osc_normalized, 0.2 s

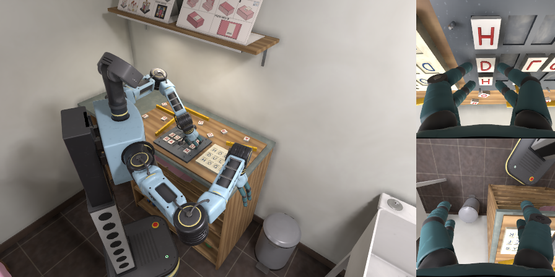R 392 -344 163, 0 0 -100, -50 86 0, 112, tips 19 -66 131, 19 66 131, -19 66 131, -19 -66 131. L 425 122 52, 33 18 -93, -43 90 2, 39, tips 18 26 131, 19 -29 132, -19 -26 131, -19 26 131. Base. Camera -15 -844 967, 37 68 -64, 90 -44 5

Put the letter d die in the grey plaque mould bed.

[0.002, 0.000, -0.001, 0.000, 0.000, 0.000, -1.00, 0.000, 0.000, 0.000, 0.000, 0.000, 0.000, 0.000, 0.000, 0.000, 0.000, 0.000, 0.000, 0.099, 0.055, 0.113, -0.010, 0.010, 0.191, 0.33, 0.000, 0.000, 0.000, 0.000, 0.011, -0.004, 0.000, 0.000, 0.000, 0.000, 0.000, 0.000, 0.000, 0.000, 0.000]
